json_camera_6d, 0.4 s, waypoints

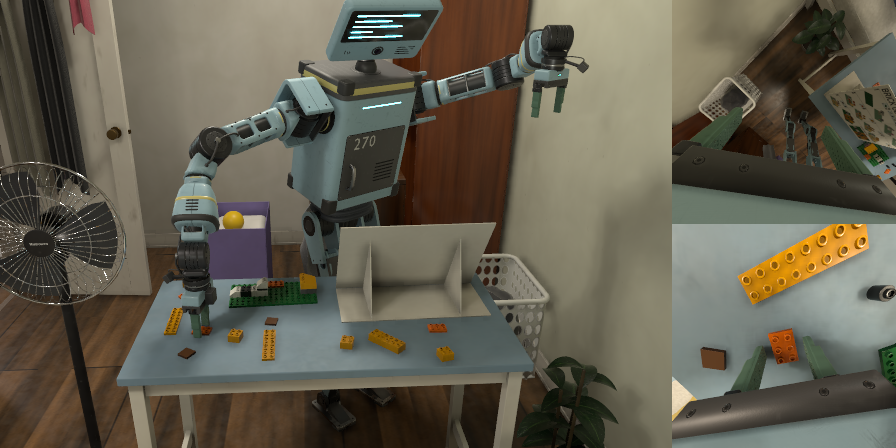R -357 273 1487, 0 93 37, 12 -37 92, 52. L 628 -337 1671, 0 93 37, -77 24 -59, 110. Base. Camera 828, 0 -93 -38
{"right": {"position": [-0.357, 0.273, 1.487], "rotation": [-0.993, -0.042, 0.107, 0.115, -0.369, 0.922], "gripper": 0.052}, "left": {"position": [0.628, -0.337, 1.671], "rotation": [0.636, 0.291, -0.715, -0.772, 0.237, -0.590], "gripper": 0.110}, "base": [0.000, 0.000, 0.000]}

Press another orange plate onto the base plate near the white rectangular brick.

{"right": {"position": [-0.358, 0.274, 1.487], "rotation": [-0.995, -0.038, 0.093, 0.101, -0.368, 0.924], "gripper": 0.012}, "left": {"position": [0.628, -0.337, 1.671], "rotation": [0.638, 0.291, -0.713, -0.770, 0.239, -0.591], "gripper": 0.110}, "base": [0.000, 0.000, 0.000]}
